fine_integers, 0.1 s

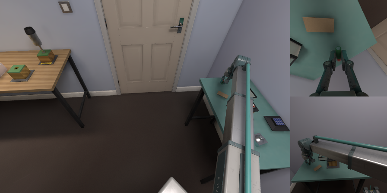R 952 347 87, 18 14 -97, -21 97 11, 12. Base. Camera 8 225 834, 43 45 -78, 72 -69 0
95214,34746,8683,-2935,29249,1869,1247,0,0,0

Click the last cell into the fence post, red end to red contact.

94518,33379,10314,329,29977,1553,0,6,2,0
